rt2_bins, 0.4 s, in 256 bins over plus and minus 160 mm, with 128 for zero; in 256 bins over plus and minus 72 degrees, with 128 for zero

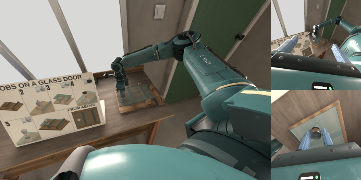R 513 -162 76, 1 -1 -100, 91 -41 1, 37. L 245 267 444, 54 -82 -18, -84 -54 -9, 110. Base. Head -28 44. Camera 102 -39 507, 64 -34 -69, -47 -88 0

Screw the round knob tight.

0 128 127 137 129 128 128 149 128 128 128 128 128 128 0 128 128 128 128 128
